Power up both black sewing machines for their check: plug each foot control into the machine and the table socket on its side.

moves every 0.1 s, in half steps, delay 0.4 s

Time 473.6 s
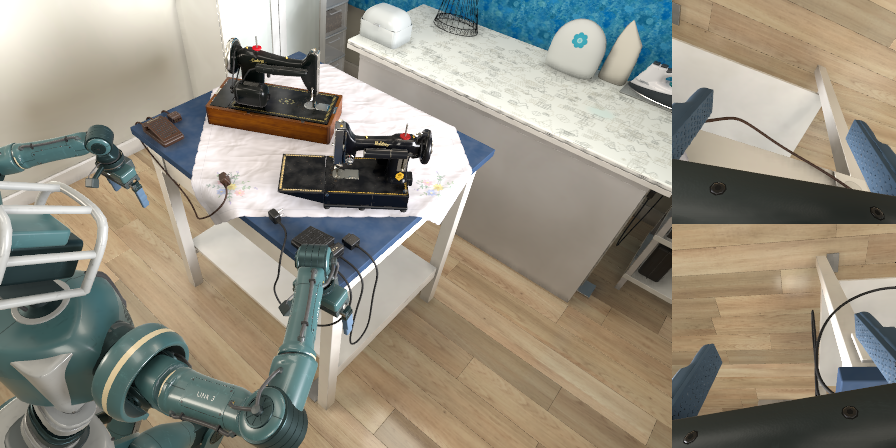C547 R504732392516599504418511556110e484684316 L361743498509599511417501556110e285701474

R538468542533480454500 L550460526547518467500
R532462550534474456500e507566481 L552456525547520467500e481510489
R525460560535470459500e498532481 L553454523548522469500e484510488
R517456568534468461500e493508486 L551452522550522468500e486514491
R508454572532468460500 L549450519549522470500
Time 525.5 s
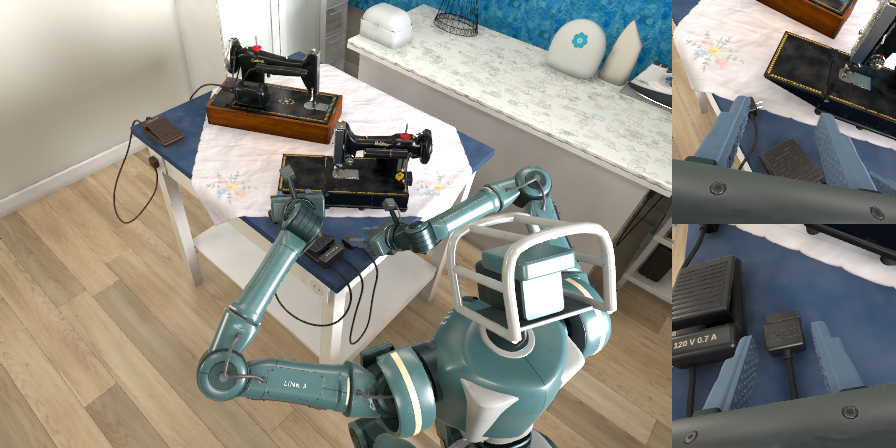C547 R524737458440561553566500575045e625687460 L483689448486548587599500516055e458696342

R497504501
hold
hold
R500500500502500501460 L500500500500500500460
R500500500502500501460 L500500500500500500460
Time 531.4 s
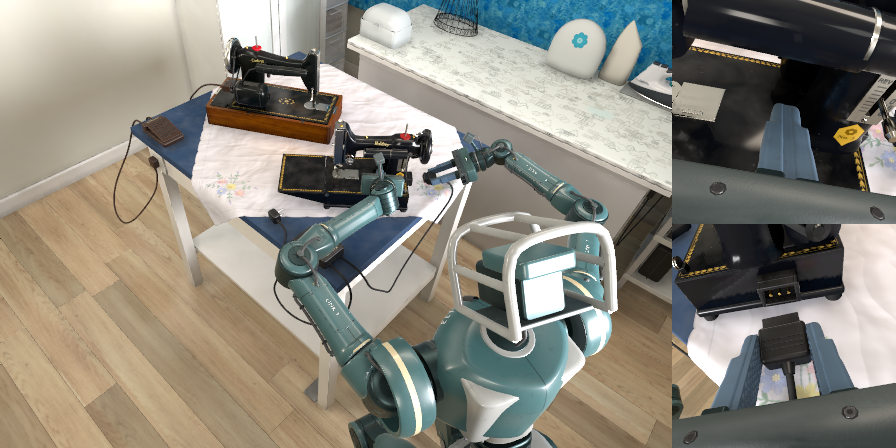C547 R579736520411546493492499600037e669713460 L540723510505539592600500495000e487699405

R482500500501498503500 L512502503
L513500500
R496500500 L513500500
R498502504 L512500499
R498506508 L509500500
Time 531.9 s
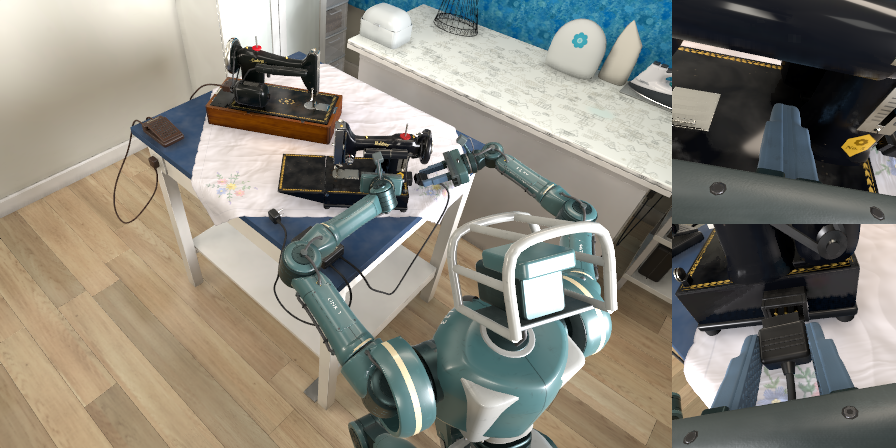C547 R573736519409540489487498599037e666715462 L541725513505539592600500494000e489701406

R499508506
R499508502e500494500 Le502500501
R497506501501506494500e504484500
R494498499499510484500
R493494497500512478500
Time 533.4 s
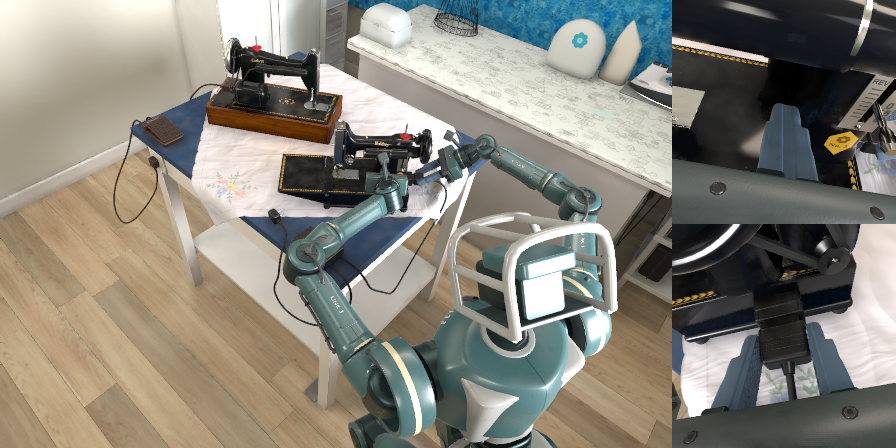C547 R571736519421561500501500600037e664704462 L544725513505539592600500494000e491701407

R478498500500500504500 L531502499
R469498501501500507500 L542502500
R467496500 L547502500
L547502498
L546502495500512496500
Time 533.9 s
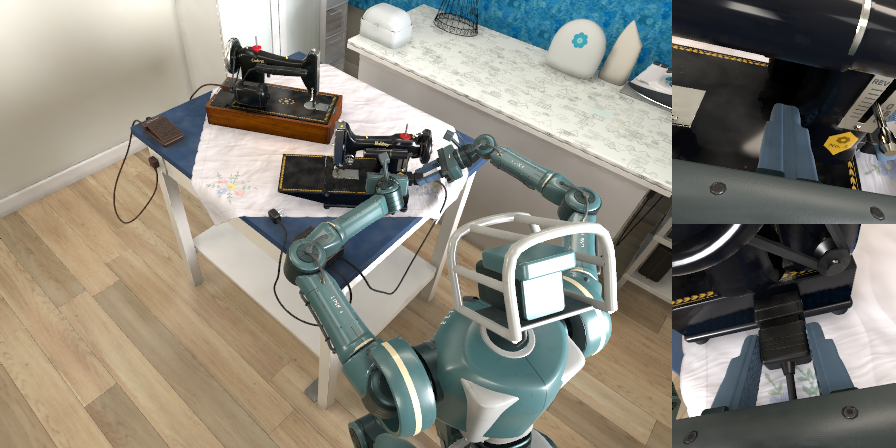C547 R571736519421561500500500600037e664704462 L544725513503539592600501496000e492701408

L544502496
R481498493500498504500 L530502497
R492498494 L512502497e490496493
R498498495501498503500 L499502497
R504498495500498500500 L488502497
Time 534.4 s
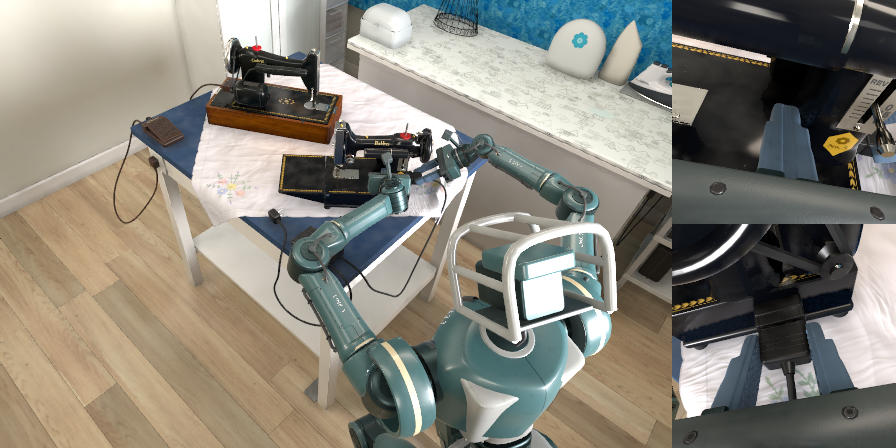C547 R570736520421561501501500600036e663704462 L544725514499539592600502500000e493701409

R507498494 L486500498
hold
R506498496
hold
hold
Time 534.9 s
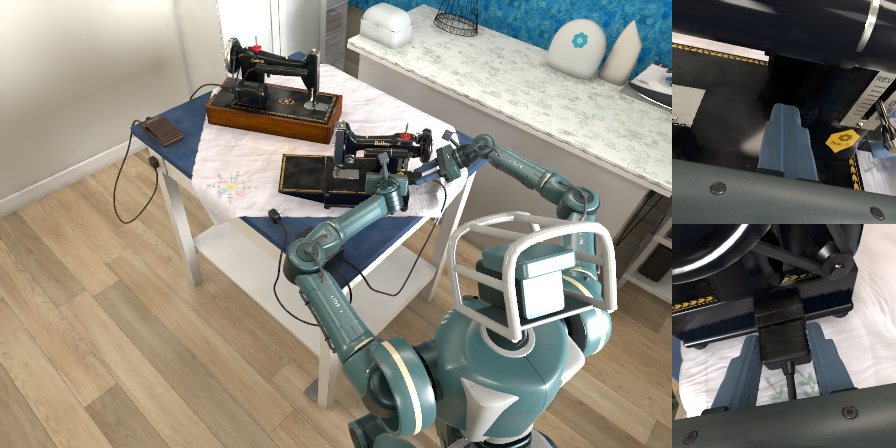C547 R570736520421561501501499600036e663704462 L543725513505539592600500495000e491700407

hold
hold
hold
hold
R501498498500500500500
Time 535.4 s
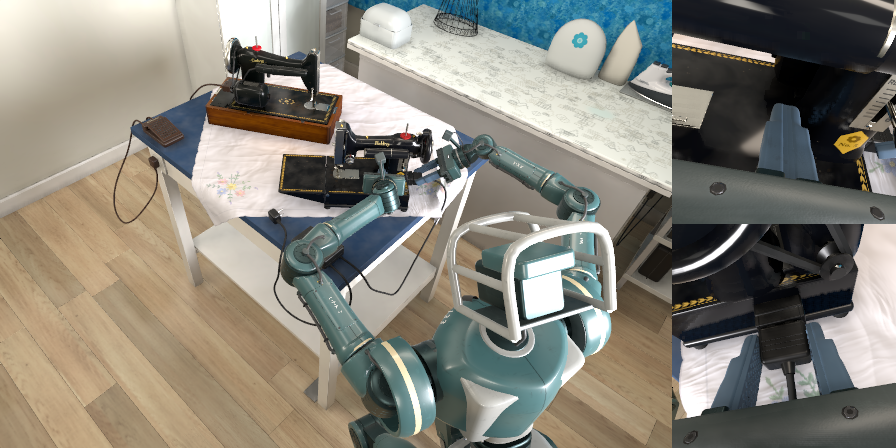C547 R570736520421561501501499600036e663704462 L542725513505539592600500494000e490700407

hold
hold
hold
R500500500500500500500
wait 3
R500500500500500500518 L496490476
L490478451
L483472437500498500500
R504498500 L483472432
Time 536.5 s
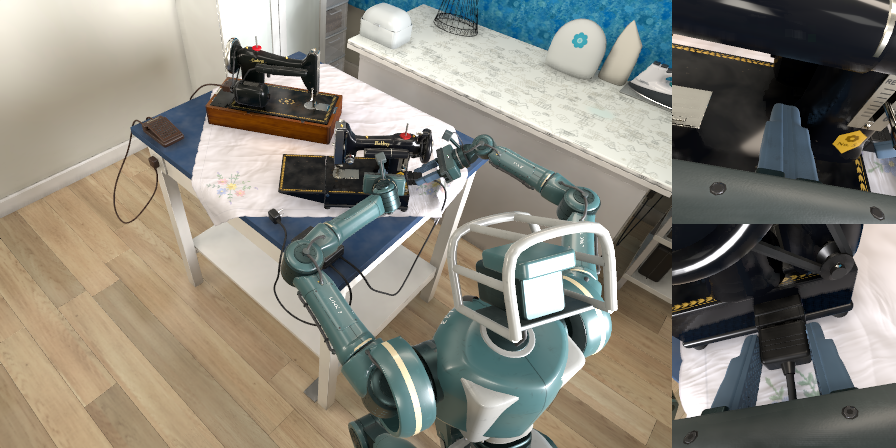C547 R570736520421561501501499600036e663704462 L542725513505539592600500494000e490700407

R525488499500496500500 L481468429499498502500e460474453
R548474496 L472466427e461468446
R563456499500502500500 L458464429497496501500
R566442500499504502500 L446462432496494500500
R557426501499508502500 L433462435496494500500
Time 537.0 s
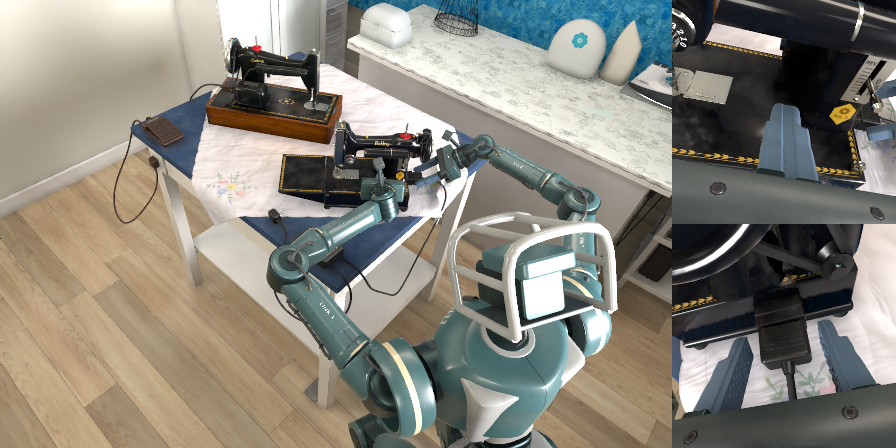C547 R570736520421561501501499600054e663704462 L539719500505539592600500495000e482697399

R545416503499512502500 L424462440496492500500
R537410502502512501500 L419460442496490500500e464490421
R537410502502512501500 L418462444496492500500e469492417
R534414503501512503500 L419462442496492500500e472500418
R531422504501510503500 L419462442495490497500e477504423
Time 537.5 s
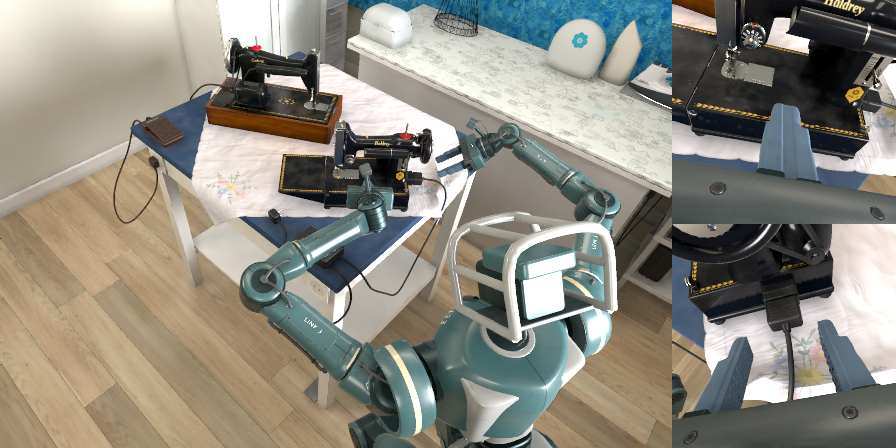C547 R586723520420560503504500600054e673700457 L527709481501541591600500499000e470692382

R525440503499508502500 L419462442494490499500
R515460501499506502500 L421460443496492500500
R506480501 L423462444496492500500
L427464448496492500500
L444474460497494501500
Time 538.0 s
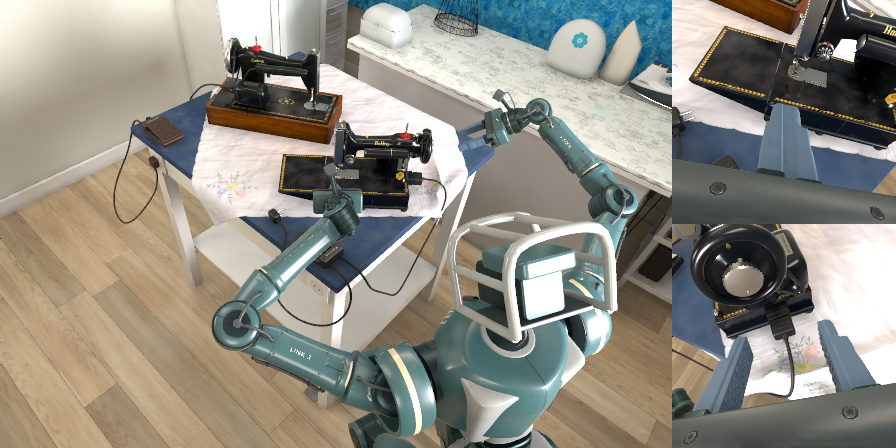C547 R596699521420559513515498599054e677692453 L504698465493544589600500508000e461691360

L462482473498496499500
L482492487
hold
L500500500
hold
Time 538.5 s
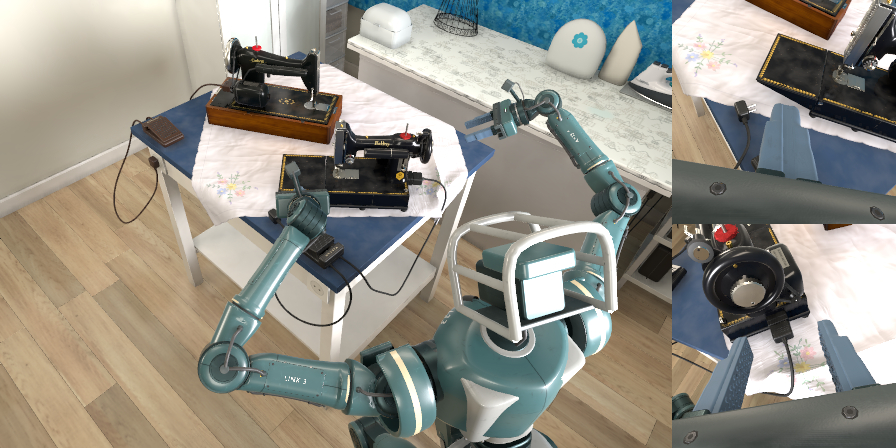C547 R598693521420558515518499598054e677690452 L484688450487547587599500515000e458695344

hold
B499503498
B497507495
B494513493
B492518490
B490523487
B488527485
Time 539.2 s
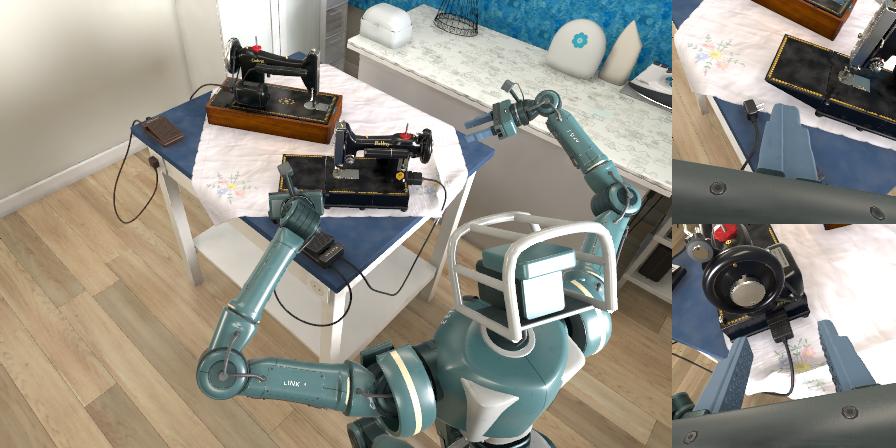C547 R598693521420558515518499598054e677690452 L482687449487548587599500515000e458695342

B487530483
B486532481
R500500500 B486534480
B485536480
B485536480
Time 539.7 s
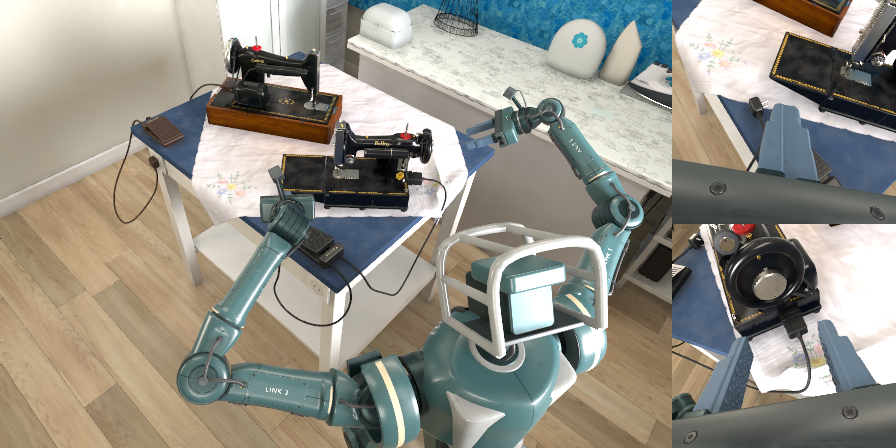C547 R597693512421558519522499597054e673690439 L478687445490548587599500511000e450695340

B485535480
B486534480
B486532481
B487529483
B489525486
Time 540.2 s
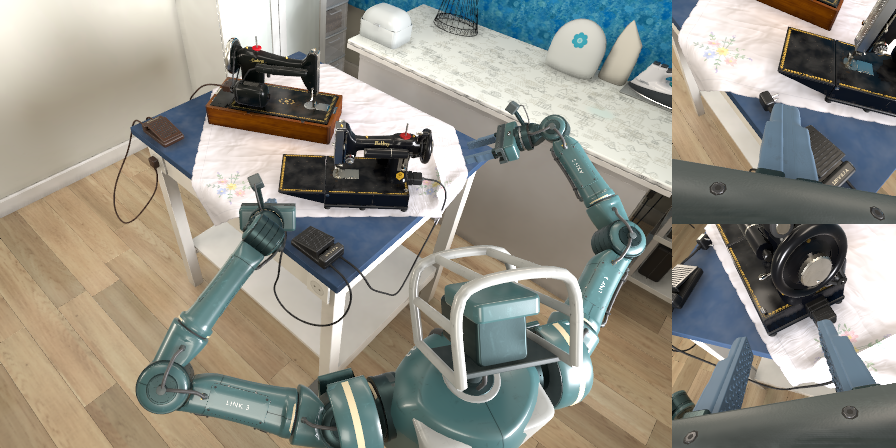C547 R594693496423558525530499595054e664690418 L470687438497548588600500504000e434695336

B491521488
B493516491
B495511493
B498506496
hold
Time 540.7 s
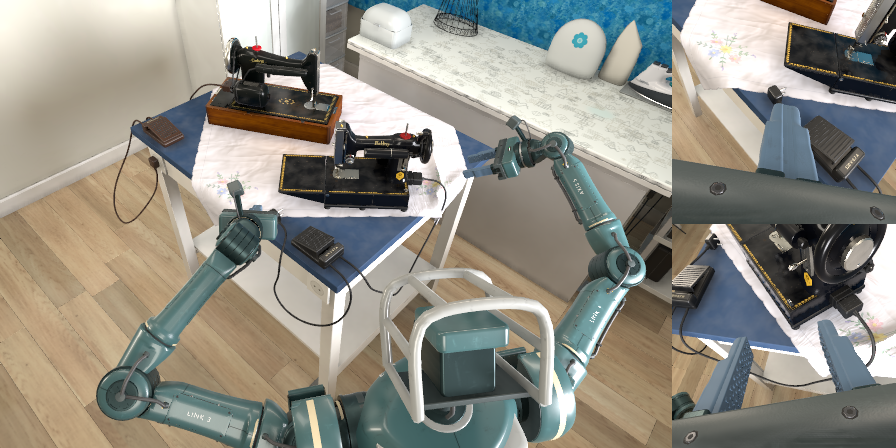C547 R591693482425558530536499593054e655690400 L463687433503548588600500497000e420695333

hold
hold
hold
hold
L497518516503510499540
